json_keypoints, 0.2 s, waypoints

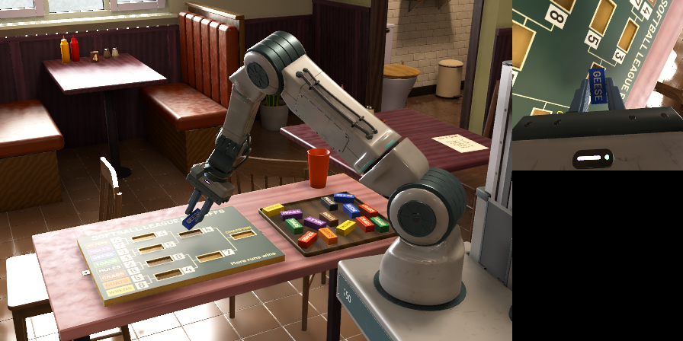R 388 -536 79, 43 -17 -89, 61 -67 42, 24. Base. Camera 594 856 748, -24 -90 -37, -97 26 -1
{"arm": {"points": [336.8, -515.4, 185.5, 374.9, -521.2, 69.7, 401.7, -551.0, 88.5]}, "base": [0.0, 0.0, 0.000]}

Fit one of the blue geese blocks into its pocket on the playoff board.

{"arm": {"points": [351.2, -515.8, 181.2, 402.5, -521.4, 72.4, 412.6, -537.0, 79.8]}, "base": [0.0, 0.0, 0.001]}
